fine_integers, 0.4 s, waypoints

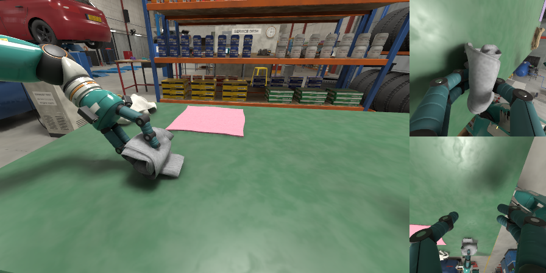R 392 -314 988, -1 30 -96, -100 -2 0, 70, tips 0 -44 145, 12 43 147, -12 43 147. L 471 161 875, -13 -72 -68, -12 -67 74, 20, tips 0 24 146, 12 -14 147, -12 -13 147. Base. Head 6 29. Camera 199 9 1059, 87 9 -48, 10 -99 0
39181,-31391,98848,-20787,20452,3179,7027,0,-4412,14542,1151,4325,14651,-1152,4324,14678,47080,16146,87457,23076,-2001,-879,2043,0,2399,14618,1152,-1387,14658,-1152,-1321,14650,0,0,0,1008,4985

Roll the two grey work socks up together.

39137,-31381,98832,-20758,20419,3249,7066,0,-4483,14490,1152,4433,14652,-1151,4343,14632,47142,16565,86752,24687,-2131,-760,486,0,1856,14477,1151,-1093,14568,-1152,-997,14551,51,-64,-1,1001,4985
